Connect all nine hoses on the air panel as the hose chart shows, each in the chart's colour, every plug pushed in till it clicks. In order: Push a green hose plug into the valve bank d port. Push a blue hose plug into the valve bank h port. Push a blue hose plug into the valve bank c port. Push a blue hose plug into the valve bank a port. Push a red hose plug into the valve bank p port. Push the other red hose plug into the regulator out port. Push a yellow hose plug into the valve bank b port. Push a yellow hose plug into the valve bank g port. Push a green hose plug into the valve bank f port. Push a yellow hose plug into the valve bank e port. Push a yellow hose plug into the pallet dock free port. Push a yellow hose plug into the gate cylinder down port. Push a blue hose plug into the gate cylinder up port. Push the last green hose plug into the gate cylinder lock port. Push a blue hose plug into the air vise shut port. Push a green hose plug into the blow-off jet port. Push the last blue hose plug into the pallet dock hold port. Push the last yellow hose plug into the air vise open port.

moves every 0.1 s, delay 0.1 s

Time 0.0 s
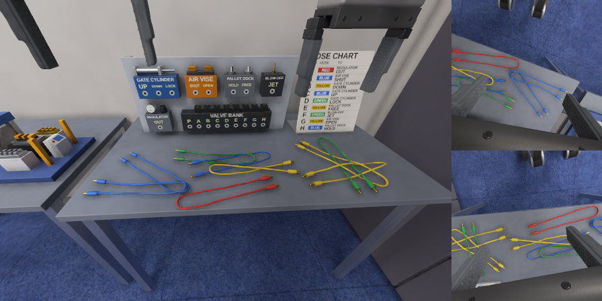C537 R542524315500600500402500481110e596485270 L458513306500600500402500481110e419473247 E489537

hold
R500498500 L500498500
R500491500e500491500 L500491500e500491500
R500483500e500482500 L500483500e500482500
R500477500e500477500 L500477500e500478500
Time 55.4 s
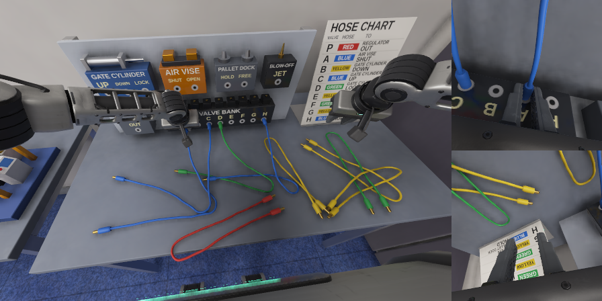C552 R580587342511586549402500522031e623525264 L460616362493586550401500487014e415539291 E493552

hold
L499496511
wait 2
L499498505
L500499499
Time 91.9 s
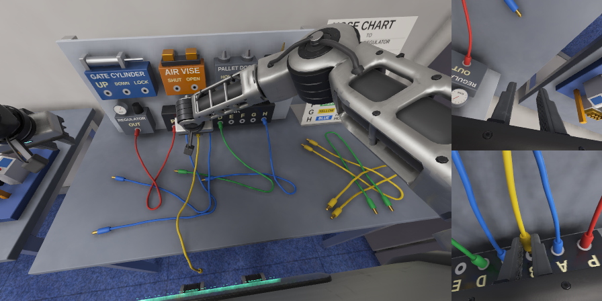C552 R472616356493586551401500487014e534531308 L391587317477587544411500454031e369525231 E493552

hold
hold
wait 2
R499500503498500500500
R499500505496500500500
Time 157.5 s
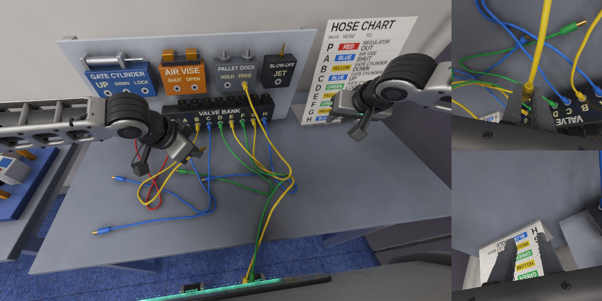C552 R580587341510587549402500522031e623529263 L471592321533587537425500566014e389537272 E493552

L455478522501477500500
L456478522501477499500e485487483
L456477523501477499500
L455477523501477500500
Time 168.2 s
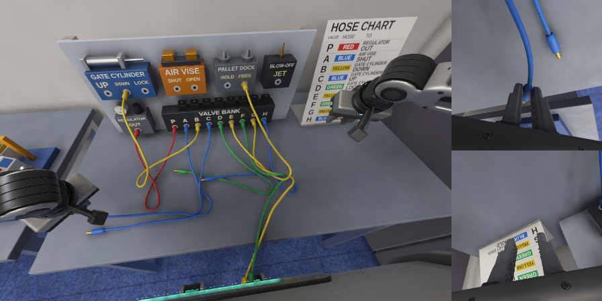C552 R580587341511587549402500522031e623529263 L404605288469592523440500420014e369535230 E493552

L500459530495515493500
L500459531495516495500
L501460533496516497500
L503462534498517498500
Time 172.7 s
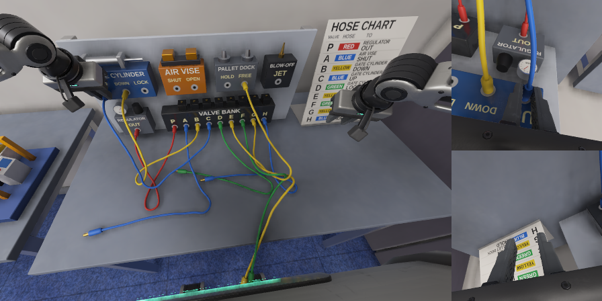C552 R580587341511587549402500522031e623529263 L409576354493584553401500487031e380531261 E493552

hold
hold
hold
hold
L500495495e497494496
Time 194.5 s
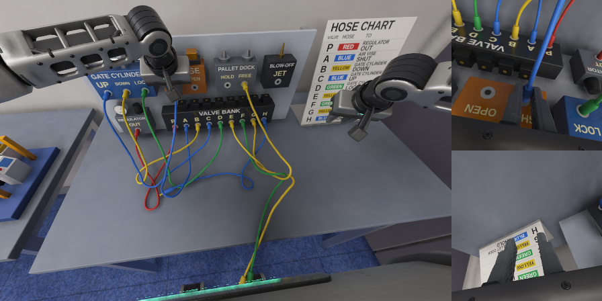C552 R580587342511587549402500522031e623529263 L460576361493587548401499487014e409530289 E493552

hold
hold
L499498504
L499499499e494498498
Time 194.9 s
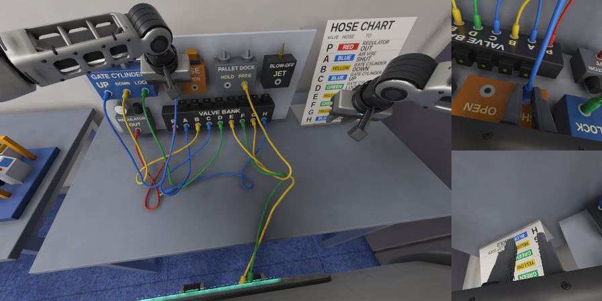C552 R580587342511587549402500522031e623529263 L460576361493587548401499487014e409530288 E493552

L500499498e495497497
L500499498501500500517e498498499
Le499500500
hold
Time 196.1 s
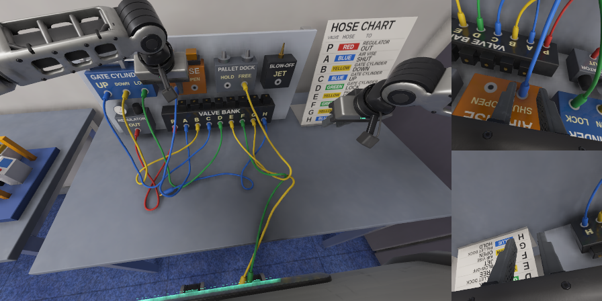C552 R572588336492588546402500482031e625529258 L459569352492586550401500486031e404527285 E493552

R475507480497464499500 L474490472500495500500e475492482
R474508478497462499500 L463495474499492500500e472494478
R475509477497462498500 L456498477499491500500e469497473
R475511476498462498500 L452501478499491500500
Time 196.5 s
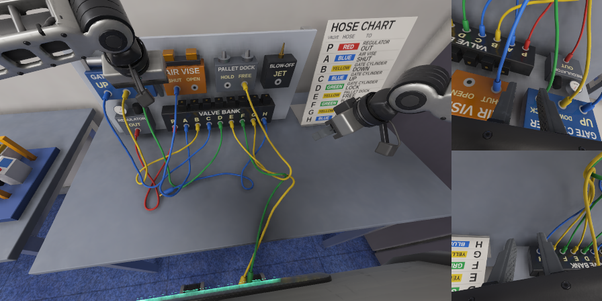C552 R562592326472591532426500433031e625530256 L442567341487586549403500475031e391524275 E493552

R474512473498462498500 L450501478499490500500
R474513471498462497500 L451500479499490500500
R474514469498462497500 L451501479500490500500
R474515466499462497500 L451504479500490500500
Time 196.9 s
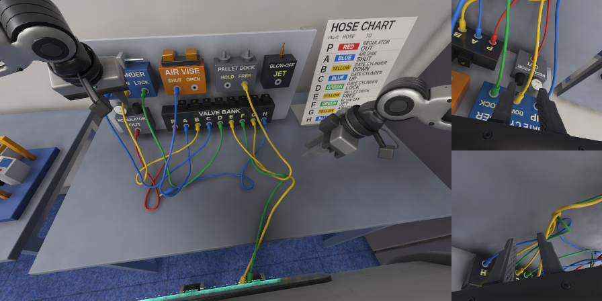C552 R552597315464592513466500406031e624531260 L424567333481586547407500462031e379526260 E493552

R474515464500462497500e493500520 L452506479500490500500
R474516462500463497500 L453509479499491500500
R474516462500463497500 L453514479499491500500
R474517459500463497500 L454517480500491500500
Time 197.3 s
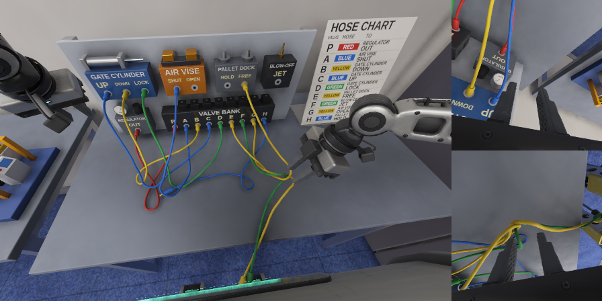C552 R539605297468594491529500404031e620532270 L401572322474587543414500448031e372528244 E493552

R474516459501464497500 L455519480500491501500
R475516458502465497500 L456521480499491501500
R476516458502466497500e472508537 L457522481500491500500
R476516458502467498500e465511538 L461521483500492500500
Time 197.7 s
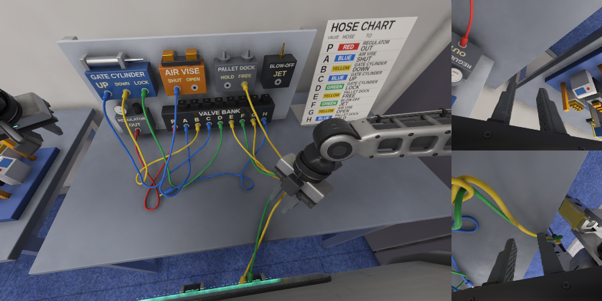C552 R530611281479596480568500427031e610535284 L384580315469587540421500439031e369530229 E493552

R476516459502469499500e460514537 L468520485500493500500
R478520460502470499500e456520534 L478515490500495500500
R480523463502472499500 L486509494500497500500
R483524469501477499500 L493504497
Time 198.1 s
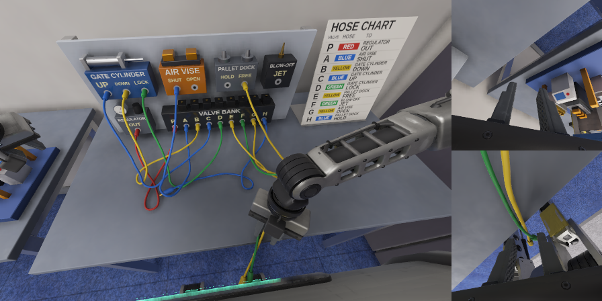C552 R519621262492597476595500469031e591544299 L374587310466587537426500433031e369530222 E493552

R486523475501482499500
R491517483501488500500
R494511490501492501500
R497505495
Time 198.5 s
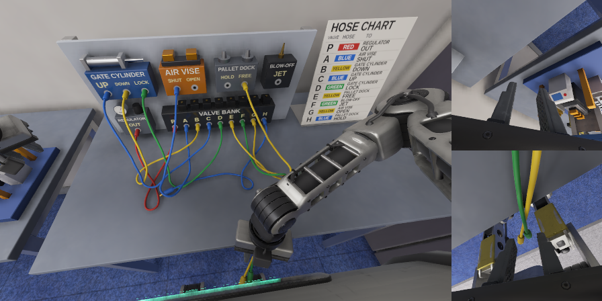C552 R516628256496597476599500485031e578552303 L373587310466587537426500433031e369531222 E493552

hold
hold
hold
R501502503500506500495
R501505505500511500492
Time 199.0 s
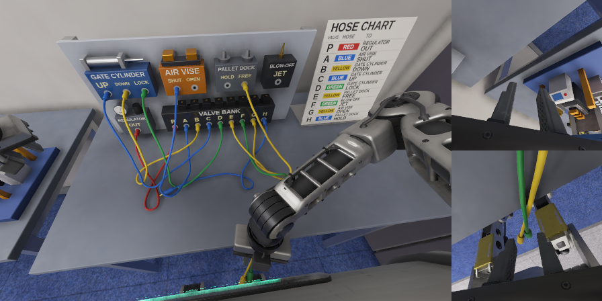C552 R516628256495597476598500482026e579553302 L374587310466587537426500433031e369531222 E493552

R501509505500513500500
R501512504500511500500
R501512503500507500500
R500510501
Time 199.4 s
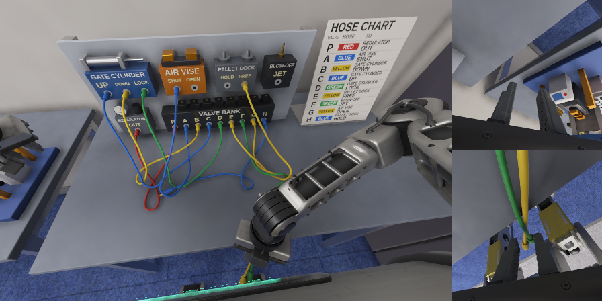C552 R516633258492597477594500467023e582555300 L374587310466587537426500433031e369531222 E493552

R500506500
hold
hold
R500500500500500500484
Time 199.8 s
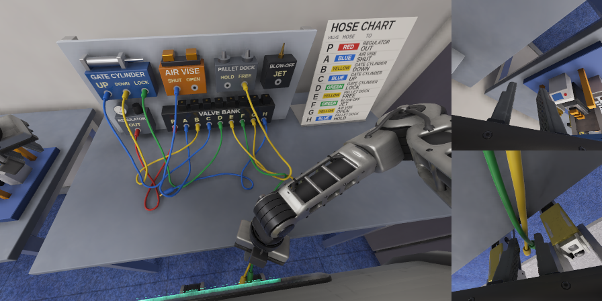C552 R516634258492597477594500467023e582556299 L374587310466587537426500433031e369531222 E493552

hold
hold
hold
hold
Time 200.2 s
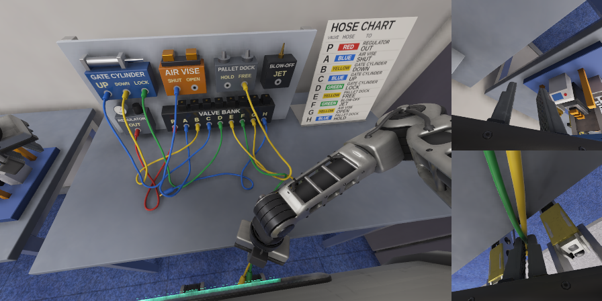C552 R516634258492597477594500467006e582556299 L374587310466587537426500433031e369531222 E493552

R500500500500500500497
hold
hold
R499491501496500501507
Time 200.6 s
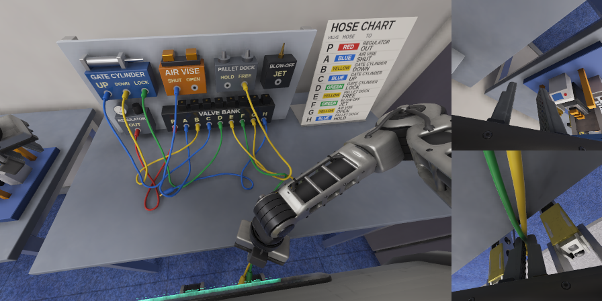C552 R516634258492597477594500467005e582556299 L374587310466587537426500433031e369531222 E493552

R499480501492501503500
R499472501490502504500
R498470502488502504500
R492475507489505504500
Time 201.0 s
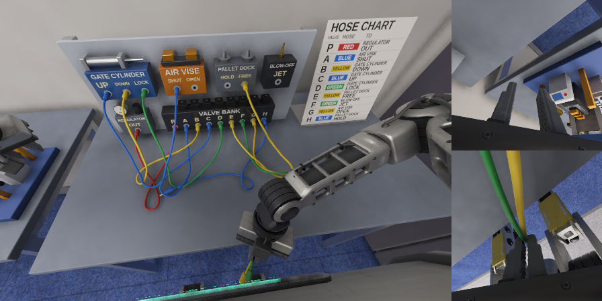C552 R515622259485591462593500464006e588549299 L374587310466587537426500433031e369531222 E493552

R487483511491510504500
R483490515492514504500
R480493517493516504500
R478495518494517504500
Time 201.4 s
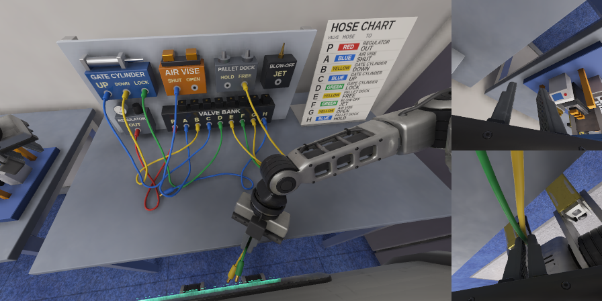C552 R507618265472586457584500445006e591547298 L374587310466587537426500433031e369531222 E493552

R478495519495517504500
R479496519496517504500
R480498519497517503500e499502500
R482501521498517502500e497502501
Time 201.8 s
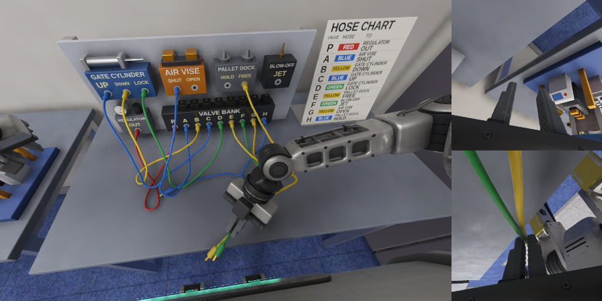C552 R498617273457581461567500426006e591549297 L374587310466587537426500433031e369531222 E493552

R483505522499518501500e497503501
R485507522500518501500
R486507522500518501500
R487508522500517500500
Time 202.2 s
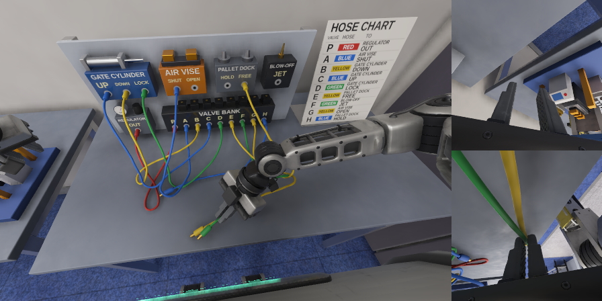C552 R493619282448581471548500412006e589551297 L374587310466587537426500433031e369531222 E493552

R488510519500516500500
R494514514501511500500
R500517507501506500500
R503515504
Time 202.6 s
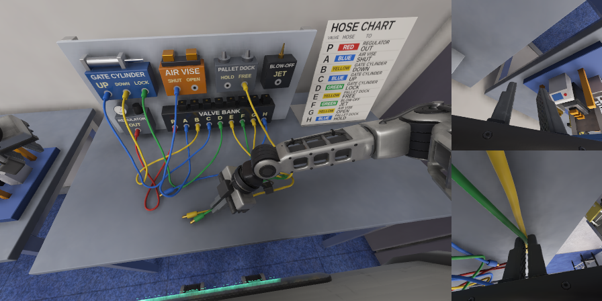C552 R490625288444581481533500405006e588555297 L374587310466587537426500433031e369531222 E493552

R502511501500501500500
R501506501
hold
hold
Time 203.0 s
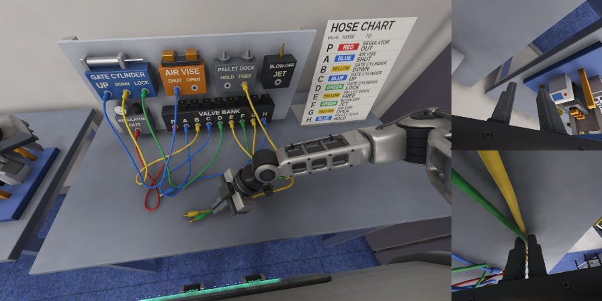C552 R490628288444581481532500405006e588556296 L374587310466587537426500433031e369531222 E493552

R501502500500500499510 L500500500
R501502500500500499507
hold
hold
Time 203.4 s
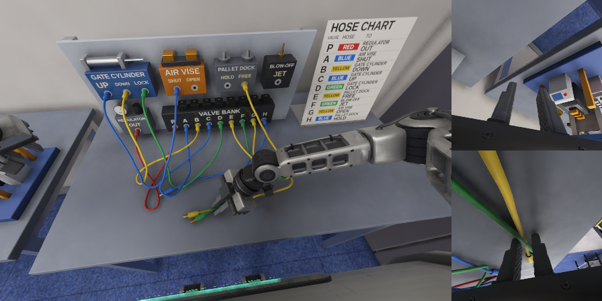C552 R491628288444581481532500405013e588556296 L374587310466587537426500433031e369531222 E493552

R500499498
R501497495
R503495491
R504495488
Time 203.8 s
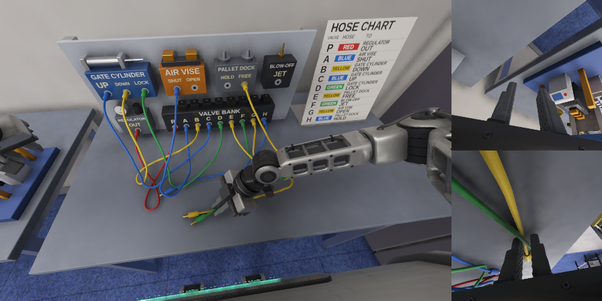C552 R491627286444581481532500405013e589556296 L374587310466587537426500433031e369531222 E493552

R503493488500500500510
R499482493500499499500
R493473499501497497508e492484512
R486472500503493493500
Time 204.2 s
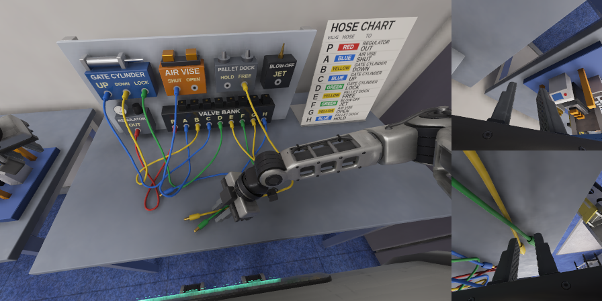C552 R491620283446582481533500406031e589553297 L374587310466587537426500433031e368531222 E493552

R483477498503492492500
R489487498502495495500
hold
R500500500
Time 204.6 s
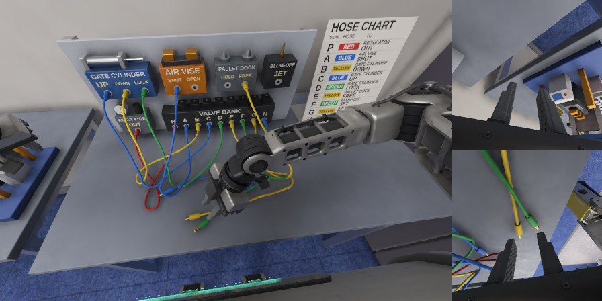C552 R486613283454587480540500409031e581548303 L374587310466587537426500433031e369530222 E493552

hold
hold
R498504496500495499497
R495507493500489499496
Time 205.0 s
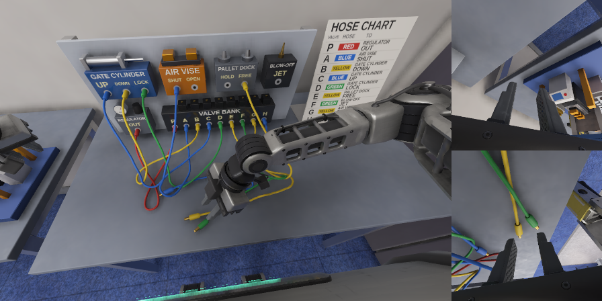C552 R486614282455587479543500410031e580549303 L374587310466587537426500433031e369530222 E493552

R493510491501485499500
R493512490501484499500
R495514491501486499500
R497516493501490499500
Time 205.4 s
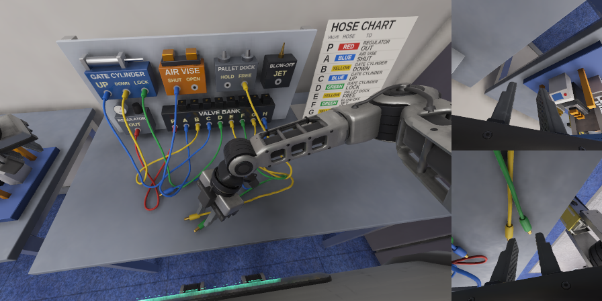C552 R483619278462588471561500421027e573551305 L374587310466587537426500433031e369530222 E493552

R498518497
R499518499500499500500
R500515500
R500511500
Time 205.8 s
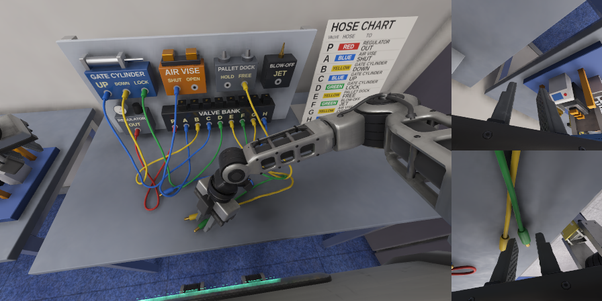C552 R483626277464588469565500424027e570555304 L374587310466587537426500433031e369530222 E493552

R500506500
hold
hold
R500500500500500500473
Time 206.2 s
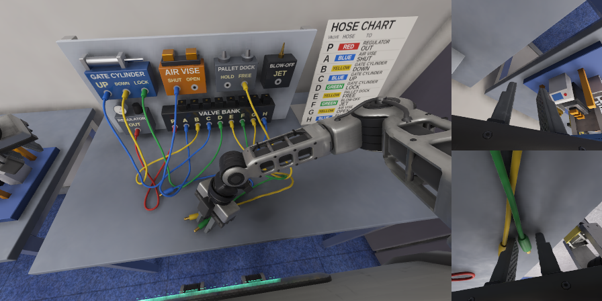C552 R483628277464588469565500424027e570556304 L374587310466587537426500433031e369530222 E493552

hold
hold
hold
hold
hold
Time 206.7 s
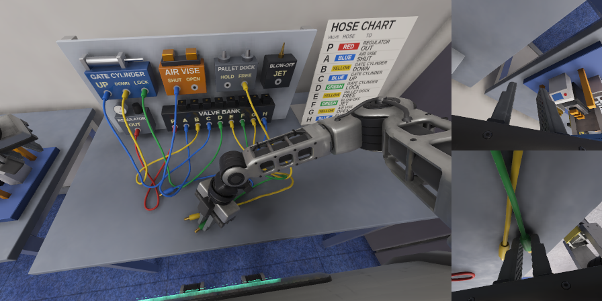C552 R483628277464588469565500424013e570556304 L374587310466587537426500433031e369530222 E493552

R501491500
R502482501500501500500
R505472505500504500500e510480504
R511466508500507500500
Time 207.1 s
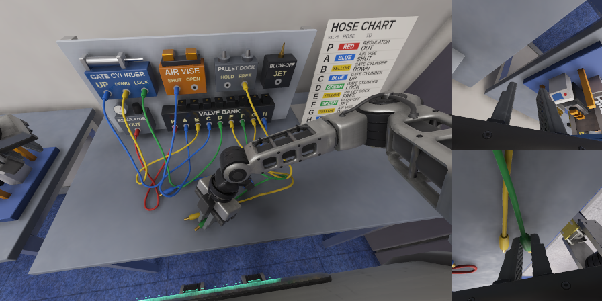C552 R484619279462588471562501421013e572551305 L374587310466587537426500433031e369531222 E493552

R517461513500511500500
R522460516499515500500
R526460519499517500500
R528461521499518500500
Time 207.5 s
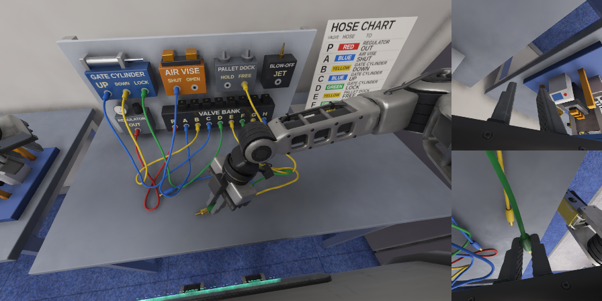C552 R493604285457588479545500411013e587541302 L374587310466587537426500433031e369530222 E493552

R529462523500520500500
R529463524500521500500
R529464525500521500500
R530465526499521500500
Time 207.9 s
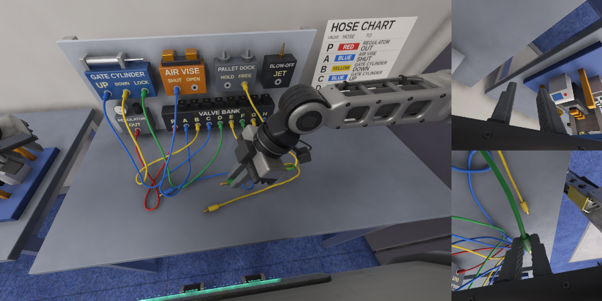C552 R507585297452588494512500401013e603532292 L374587310466587537426500433031e369530222 E493552

R530466527500523501500
R530467528500524501500e524484472
R530469531500525500500
R529470534500527500500
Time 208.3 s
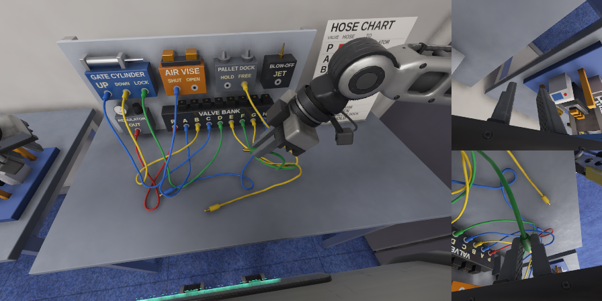C552 R520572309452587512476500403013e613526280 L374587310466587537426500433031e369531222 E493552

R528473536500529500500
R528475537500530500500
R526479539501530500500
R524483541501531500500
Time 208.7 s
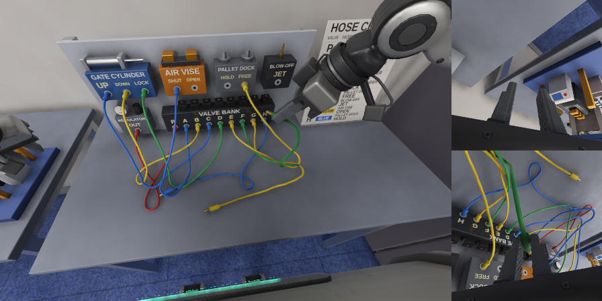C552 R531562326461587532436500423013e616523275 L374587310466587537426500433031e369531222 E493552

R522488542501532500500
R520492543501532500500e491492512
R518499543501532500500e489492515
R516504542501531500500
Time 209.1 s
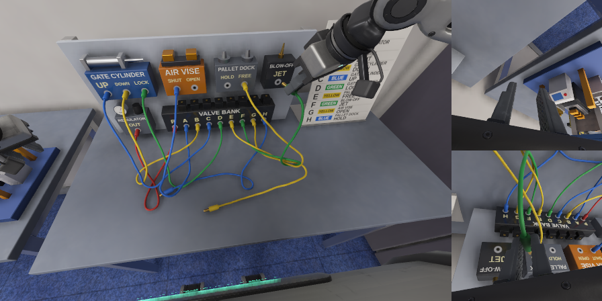C552 R539559342477586546410500456013e613520280 L374587310466587537426500433031e369530222 E493552

R512513540501526500500
R508521537501520500500
R504527533500513500500
R501528528500506500500
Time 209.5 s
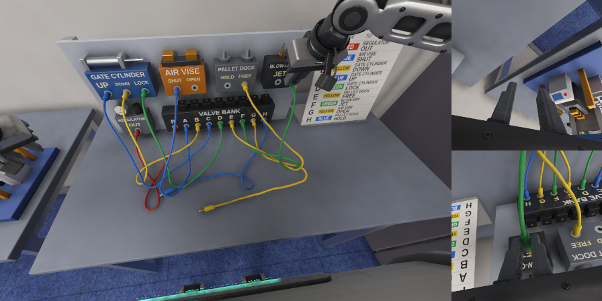C552 R543568359493586551401500487013e606522288 L374587310466587537426500433031e369530222 E493552

R499526521500502500500
R498521515
R498514509
R499509505
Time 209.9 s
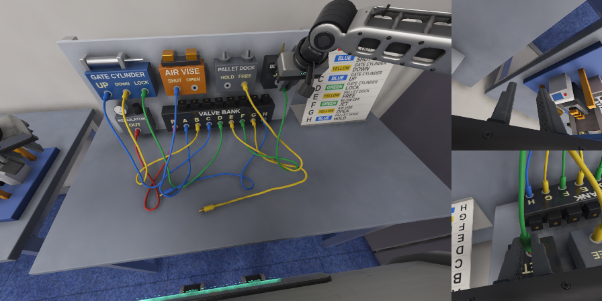C552 R542576365493586551401500487013e602526292 L374587310466587537426500433031e369530222 E493552

hold
hold
R500500500
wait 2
R500500502498500500500e496495503
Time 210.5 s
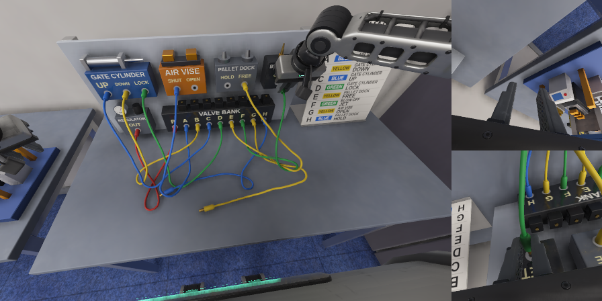C552 R542577366493586551401500487013e602526292 L374587310466587537426500433031e369530222 E493552

R499500504495500499500
R498499506495500499500
R499500506496500499500
R500500507497500500500
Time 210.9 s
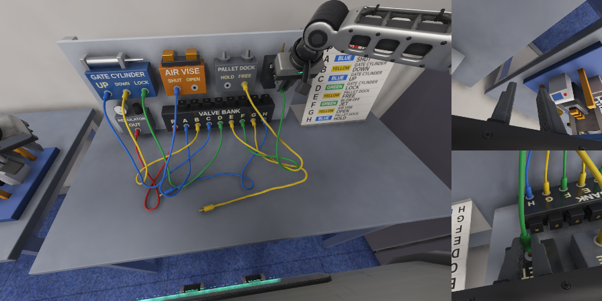C552 R542576368495589545401500487013e599524295 L374587310466587537426500433031e369530222 E493552

R499499508
R498499510
R498498512
R498497514
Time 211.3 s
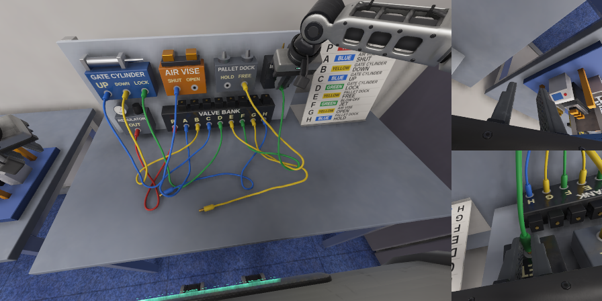C552 R541576371494590543401500487013e596524297 L374587310466587537426500433031e369531222 E493552

R498497514
R498497513
hold
hold
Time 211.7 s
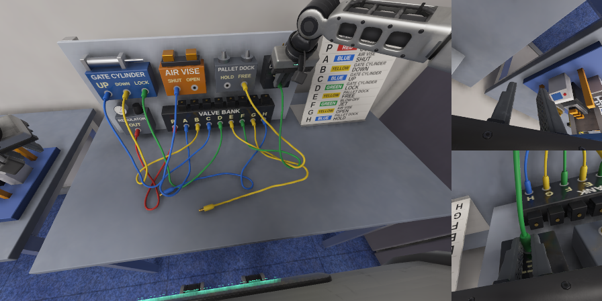C552 R541576373495591541401500488013e594525299 L374587310466587537426500433031e368531222 E493552

hold
R499499503
R500500499
R500500498
